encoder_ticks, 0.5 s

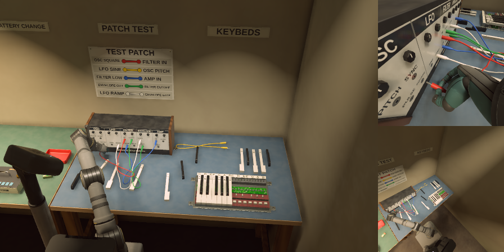R joints -29 42 0 55 -33 72 145, 623 195 44, 57 27 -77, -3 -94 -34, 0, tips 15 29 91, 16 45 91, 6 38 52. Torso joints 378. Base. Camera -794 -384 1244, 81 6 -58, 7 -100 0
1722,2523,2050,2673,1669,2866,3699,0,15,29,91,16,45,91,6,38,52,378,0,0,2048

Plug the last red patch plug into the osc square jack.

1738,2594,2059,2545,1691,2930,3651,0,18,43,83,19,32,82,6,38,52,378,0,0,2048
